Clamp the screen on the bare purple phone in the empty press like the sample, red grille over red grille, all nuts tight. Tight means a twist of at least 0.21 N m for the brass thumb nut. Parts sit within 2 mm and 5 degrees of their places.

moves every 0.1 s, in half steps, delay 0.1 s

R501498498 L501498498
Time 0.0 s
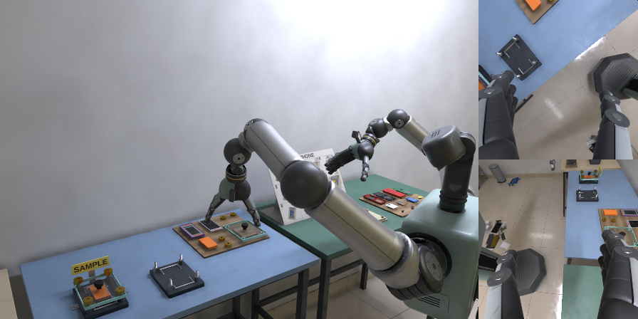C517 R599618606439560447434499575126t500425645i523574647m500574647r477574647e707616629 L496632533495597525598510484126t500576645i523426647m500426647r477426647e535573449

R501496498 L501496498
R501492496e497492501 L501492496e499494504
R501484496e497484501 L501484496e499486502
R501474496e497474501 L501476496e499476502
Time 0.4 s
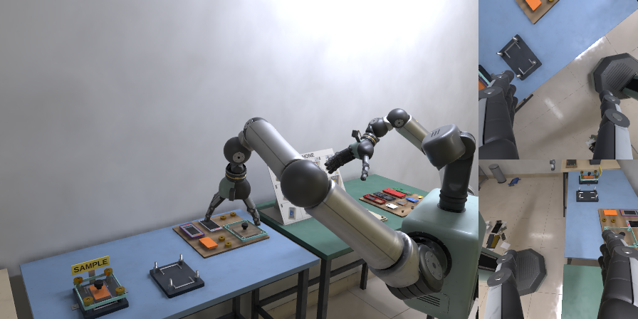C517 R599617606440560447434500575126t500425645i523574647m500574647r477574647e706615629 L496631533495597525598510484126t500576645i523426647m500426647r477426647e535573450

R501468496e497468501 L501470498e499470504
R501462498e497462501 L501462498e499464504
R501456498e495458502 L501456498e500460506
R501448498e493454502 L501448498e502456507
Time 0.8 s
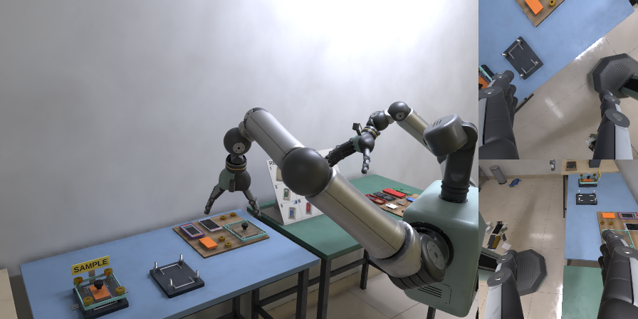C517 R599610606439560447434500575126t500425645i523574647m500574647r477574647e706609629 L496624533495597525598510484126t500576645i523426647m500426647r477426647e535566450

R501448496e493454502 L503448497e502454507
R501452496e495456502 L503452497e500456504
R501458498e497458501 L501456498e499458504
R501454498e497454501 L499454497e499456504
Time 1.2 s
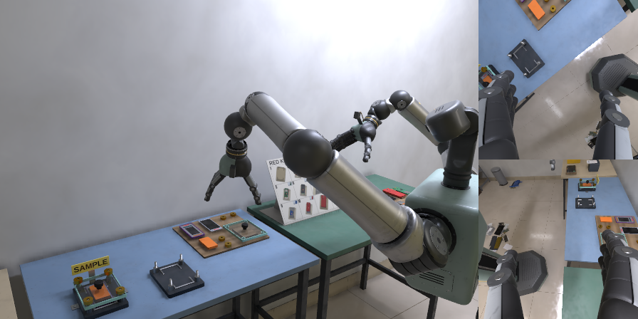C517 R600599606440560447434500575126t500425645i523574647m500574647r477574647e706599629 L496613533495597525598510484126t500576645i523426647m500426647r477426647e536557450

R501454498e497454501 L501456498e499456504
R501454496e497456501 L501456496e499458504
R501454496e497456501 L501454496e500458504
R501458496e497458501 L501458498e500460504
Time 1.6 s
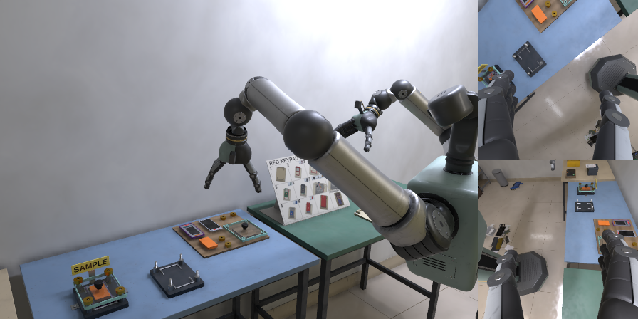C517 R600589606440560447434500575126t500425645i523574647m500574647r477574647e706589629 L496603533495597525598510484126t500576645i523426647m500426647r477426647e535547450

R501460498e497460501 L501460498e499462504
R501458498e495458502 L501458498e499460504
R501454498e495456502 L501454498e500458504
R501454496e496456500 L501454496e500458504
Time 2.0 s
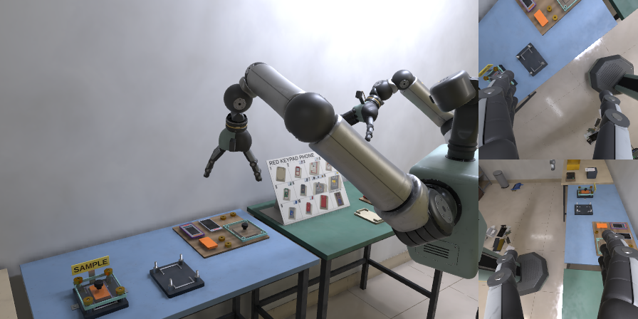C517 R599581606440560447434500575126t500425645i523574647m500574647r477574647e706581629 L496594533495597525598510484126t500576645i523426647m500426647r477426647e536538450

R501458496e497458501 L501460496e499460504
R501460496e497458501 L501460496e499460504
R501460498e497460501 L501462498e499462504
R501456498e496458500 L501458498e500460504
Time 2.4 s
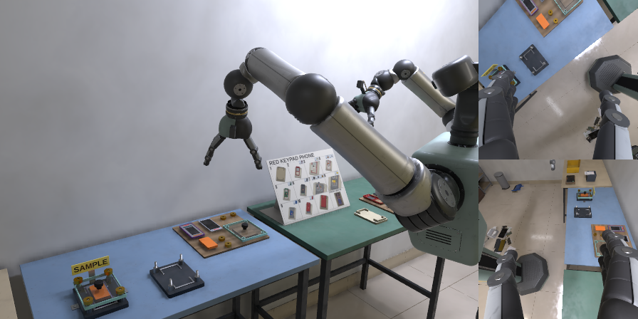C517 R600572606440560447434500575126t500425645i523574647m500574647r477574647e706571629 L496586533495597525598510484126t500576645i523426647m500426647r477426647e536529450

R501458496e496460500 L501458496e499460504
R501458496e497458501 L501456496e499460504
R501458496e497458501 L503458497e499460504
R501458496e497460501 L503460497e498460506
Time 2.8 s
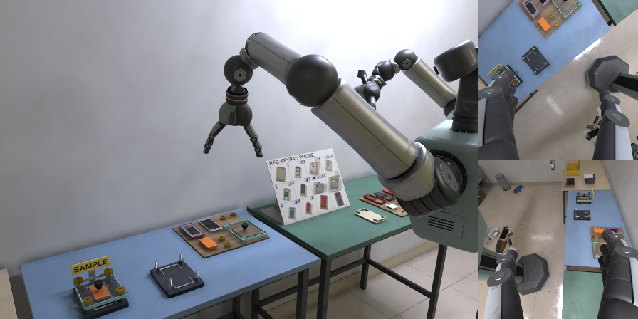C517 R599563606440560447434499575126t500425645i523574647m500574647r477574647e706562629 L496576533495597525598510484126t500576645i523426647m500426647r477426647e536520450

R501458498e496458500 L501458498e498460506
R501458498e497456501 L501458498e498458506
R501456496e497456501 L501456496e499458504
R501452496e495454502 L501452496e500456504
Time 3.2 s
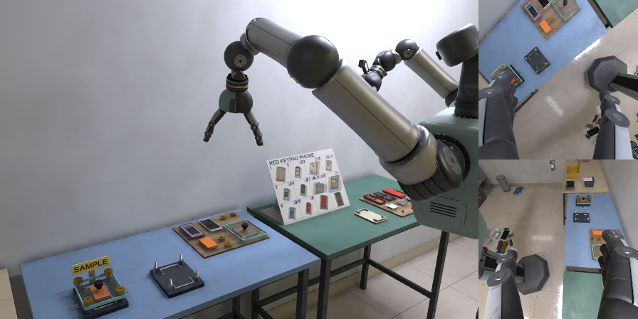C517 R599554606440560447434500575126t500425645i523574647m500574647r477574647e706554629 L496568533495597525598510484126t500576645i523426647m500426647r477426647e535511450

R501454496e495456502 L501454496e500458504
R501458496e496458500 L501458496e500458506
R501458496e497458501 L501458498e500460506
R501460496e497460501 L501460498e498462506
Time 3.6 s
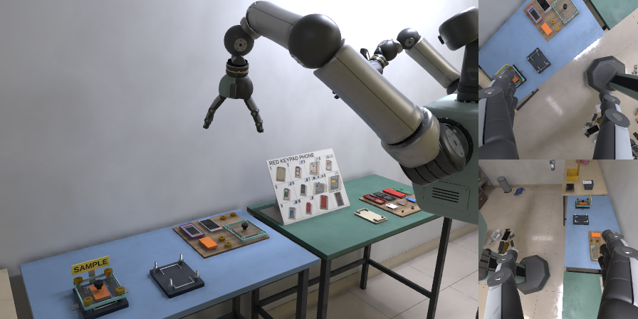C517 R600544606440560447434500575126t500425645i523574647m500574647r477574647e706544629 L496558533495597525598510484126t500576645i523426647m500426647r477426647e536502450

R501462498e497460501 L501462496e497462503
R501468498e500462500 L501470496e496464500
R501474496e500470500 L501476496e496470500
R501484496e497482501 L501484496e497482503
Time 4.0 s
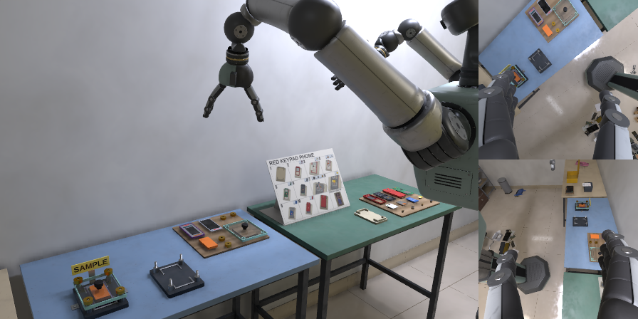C517 R599537606439560447434499575126t500425645i523574647m500574647r477574647e706536629 L496551533495597525598510484126t500576645i523426647m500426647r477426647e535493450

R501492496e495494502 L501492496
Re496496500 L501496498
hold
hold
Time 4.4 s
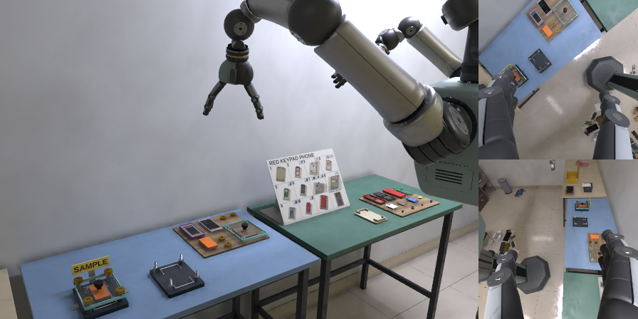C517 R599536606440560447434500575126t500425645i523574647m500574647r477574647e707534629 L496550533495597525598510484126t500576645i523426647m500426647r477426647e535491449

hold
B501500501
B505501507
B513502518
B522504529
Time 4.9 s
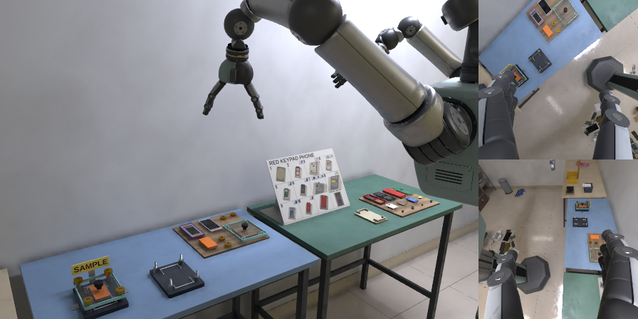C517 R599536606440560447433499575126t500425645i523574647m500574647r477574647e705533630 L496549532494597525598510485126t500576645i523426647m500426647r477426647e535491449

B530506539
B536508548
R493498495 B542509557
B546510563
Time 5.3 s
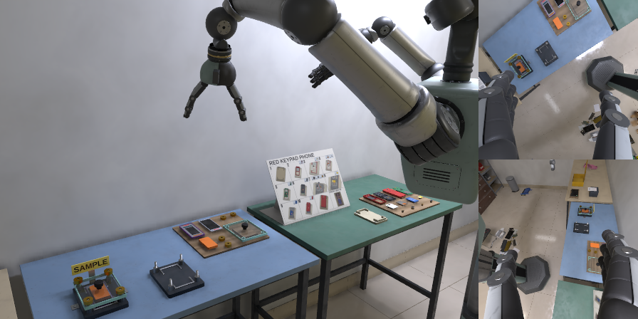C517 R575536605446560440426500567126t500425645i523574647m500574647r477574647e678533640 L481550520492597524599510496126t500576645i523426647m500426647r477426647e529491442

B549511567
B552512571
B553512572
B553513572
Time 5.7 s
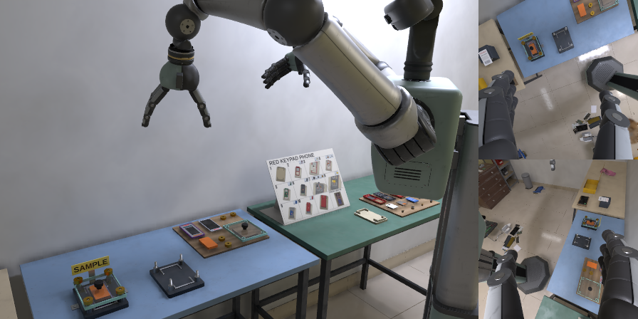C517 R534536596459560431414499551126t500425645i523574647m500574647r477574647e629533651 L459550494487597522598510516126t500576645i523426647m500426647r477426647e522491427

B551512569
B548511566
B544510560
B538508552
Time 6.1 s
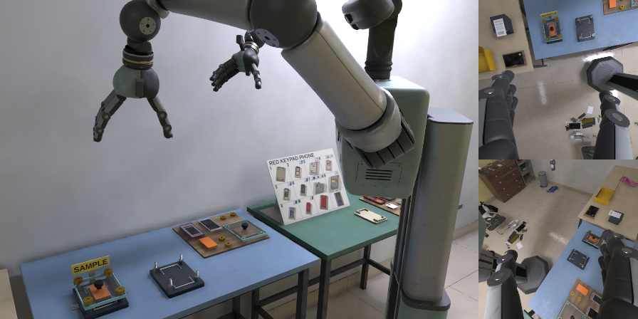C517 R493536578475560424405500531126t500425645i523574647m500574647r477574647e575533652 L441550462483597519593509536126t500576645i523426647m500426647r477426647e518491410

B531506543
B523505533
B516503522
B509501512
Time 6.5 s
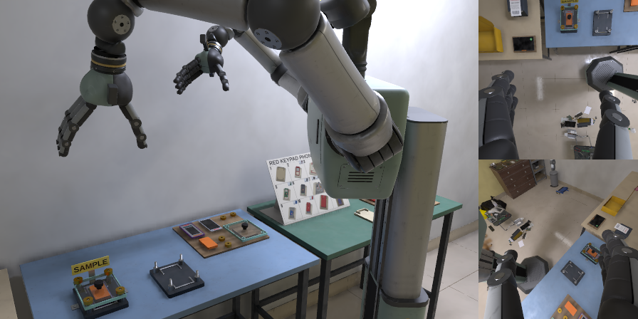C517 R470536562485560421402500518126t500425645i523574647m500574647r477574647e542533646 L434550440481597516587509548126t500576645i523426647m500426647r477426647e517491398

hold
hold
hold
hold
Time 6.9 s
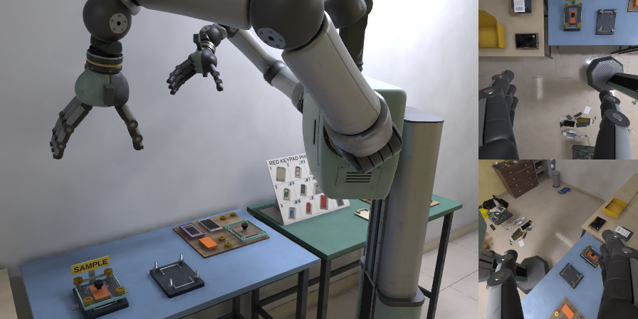C517 R468536559486560421401499516126t500425645i523574647m500574647r477574647e536533645 L434550437480597516586510550126t500576645i523426647m500426647r477426647e517491397

hold
hold
hold
hold
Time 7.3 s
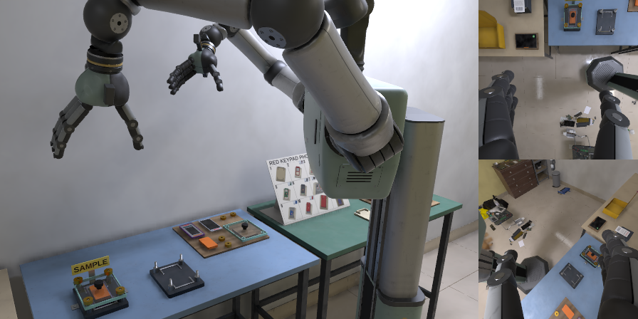C517 R467536559487560421401500516126t500425645i523574647m500574647r477574647e536533645 L434550437480597516586510550126t500576645i523426647m500426647r477426647e517491397

hold
R504498500 L504498500
Ri500506498r500506498
Ri500516492r500516492
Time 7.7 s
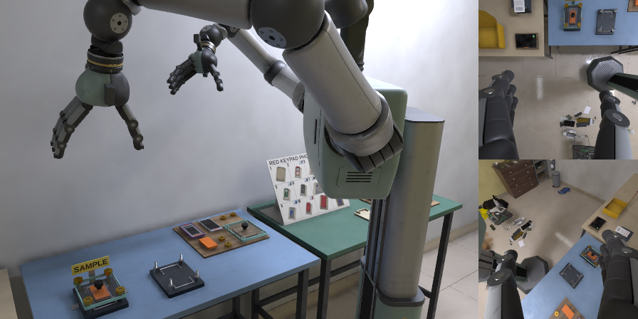C517 R468536560486560421401499516126t500425645i523574647m500574647r477574647e536533645 L434550437480597516586510550126t500576645i523426647m500426647r477426647e517491397

Ri500516491r500516491
Ri500523485r500523485
Ri500516489r500516489
Ri500512491r500512491
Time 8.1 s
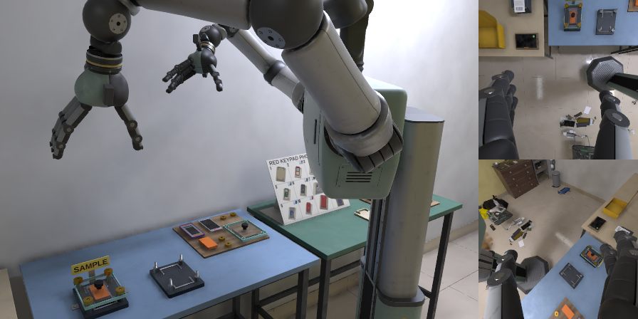C517 R467536559487560421401500517126t500425645i523591638m500574647r477591638e536533645 L434550437480597516586510550126t500576645i523426647m500426647r477426647e517491397

hold
hold
R500522511504496500500t500502500m500498500
R497546525509492499500t500506500m500495500
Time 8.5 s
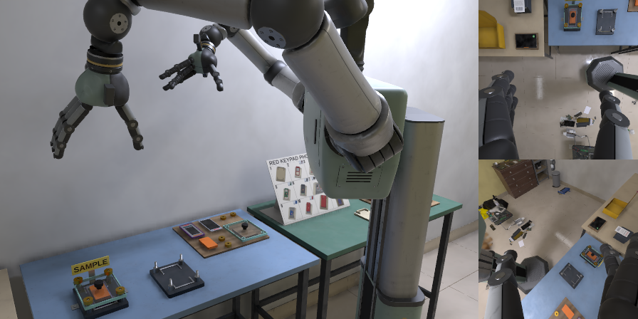C517 R467536560486560421401499517126t500424645i523602629m500574647r477602629e536533645 L434550437480597516586510550126t500576645i523426647m500426647r477426647e517491397

R494568538513490499500t500509500m500492500
R493582547516488498500t500510500m500490500e494496498
R492588548518486498500t500510500m500489500e495486496
R494588549518486498500t500509500m500489500e493484495
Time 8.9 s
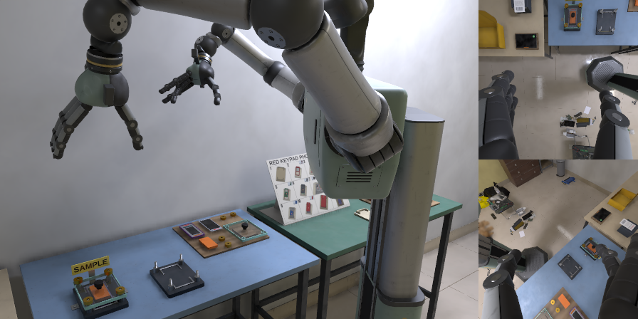C517 R466550567493566426400500509115t500433645i523603629m500565647r477603629e536534645 L434550437480597516586510550126t500576645i523426647m500426647r477426647e517491397

R495588547520486499500t500507499m500489499e490482494
R492588548519486501500t500506499m500489499e488478491
R492588548519486501500t500506500m500489500e486478491
R492588548519486501500t500507500m500495500e485478490
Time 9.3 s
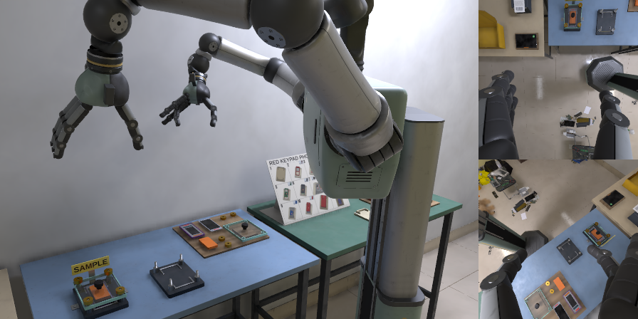C517 R463569578501575434400500499093t500442645i523603629m500552646r477603629e535531644 L434550437480597516586510550126t500576645i523426647m500426647r477426647e517491397

R492590548519486501500t500508500m500494500e478484490
R494588549519488501500t500509500e474498490
R494590549518488503500t500506500m500499500e472504489
R494588549518486503500t500505500i500498502m500488499r500498502e472504489
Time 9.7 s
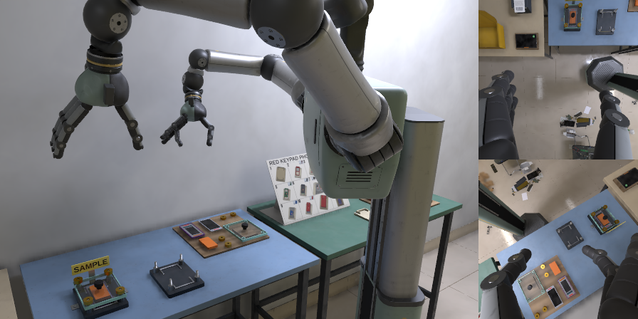C517 R461589590507583445401500488078t500449645i523603629m500544646r477603629e531528642 L434550437480597516586510550126t500576645i523426647m500426647r477426647e517491397

R492588548518486503500t500498500i500499500m500499501r500499500e470506489
R492588548518486505500t500501500e470510489
R493586547518486505500t500503500i500500499m500504501r500500499e470514489
R494588549518488505500m500502500
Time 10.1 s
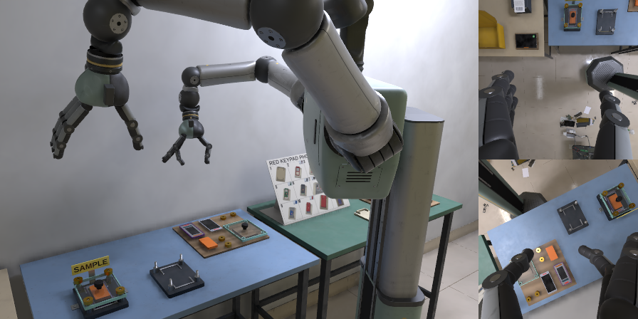C517 R459609601510590457402500478072t500451645i523600632m500541647r477600632e526530640 L434550437480597516586510550126t500576645i523426647m500426647r477426647e517491397

R494588549517488506500i500502498r500502498
R494588549517486506500
R494588549519486507500
R493586547519486507500i500505495r500505495e477542493
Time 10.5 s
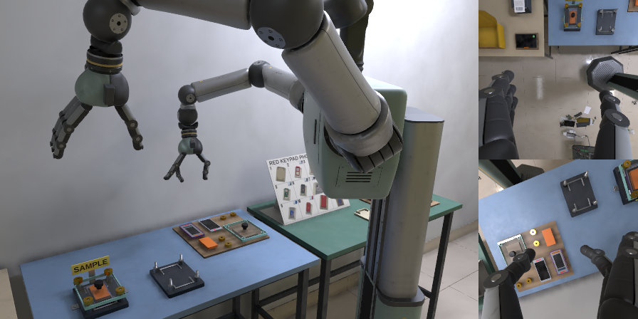C517 R457629612511595469405500468071t500454645i523597634m500543647r477597634e520534638 L434550437480597516586510550126t500576645i523426647m500426647r477426647e517491397

R493588547517486506500e477554493
R494588549517488506500e478550491
R494588549516488508500e478542490
R494586549515486510500e478538490
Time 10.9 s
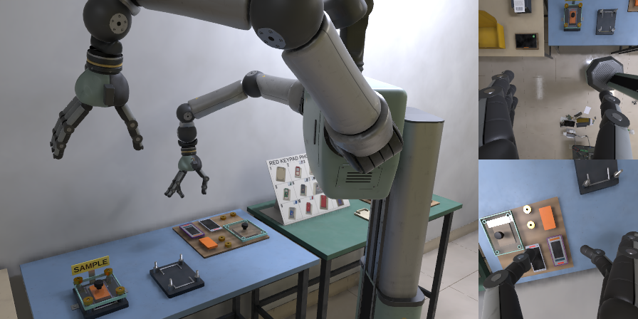C517 R455649623509598482409501459070t500455645i523598634m500543647r477598634e516544636 L434550437480597516586510550126t500576645i523426647m500426647r477426647e517491397

R494588549515486510500e483550487
R494588545515486510500
R495586535515488510500
R498584527514488509500
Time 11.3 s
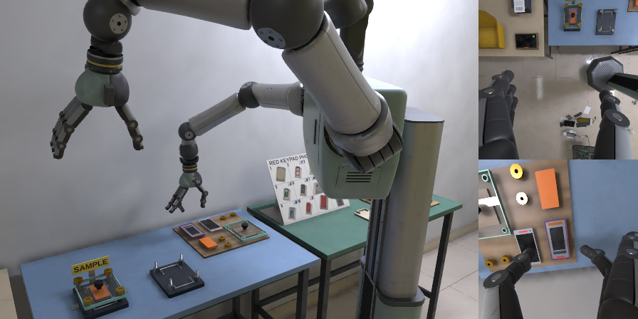C517 R453668634504600493414500450070t500455645i523598633m500543647r477598633e512554634 L434550437480597516586510550126t500576645i523426647m500426647r477426647e517491397

R501570513509492505500
R502550505
R501526498
hold
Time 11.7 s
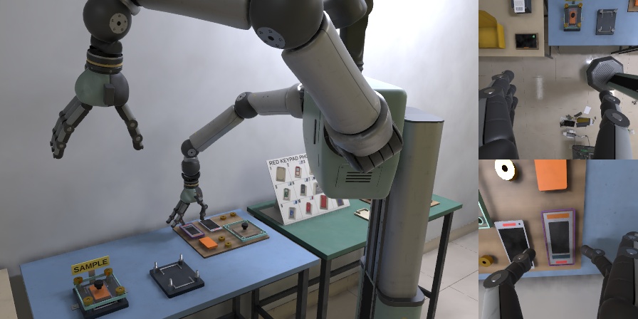C517 R452684638500600500417500445070t500455645i523598633m500543647r477598633e509562630 L434550437480597516586510550126t500576645i523426647m500426647r477426647e517491397

hold
hold
hold
hold
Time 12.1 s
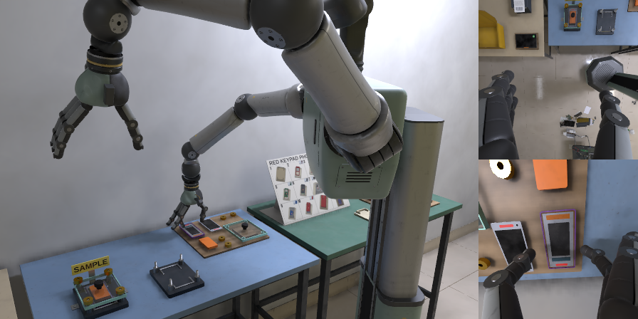C517 R452685638500600500417500445070t500455645i523598633m500543647r477598633e509563630 L434550437480597516586510550126t500576645i523426647m500426647r477426647e517491397

R503496499
R503494499
hold
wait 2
R499518497
